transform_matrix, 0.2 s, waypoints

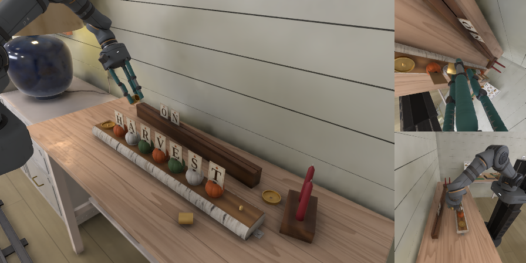R 577 129 178, 7 -56 -83, 95 -21 23, 34. Base. Camera 21 -674 570, 66 58 -49, 67 -74 3
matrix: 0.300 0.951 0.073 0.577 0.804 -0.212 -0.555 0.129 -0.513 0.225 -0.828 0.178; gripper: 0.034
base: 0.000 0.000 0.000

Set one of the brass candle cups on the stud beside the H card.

matrix: 0.268 0.953 0.145 0.564 0.738 -0.106 -0.667 0.146 -0.620 0.285 -0.731 0.190; gripper: 0.028
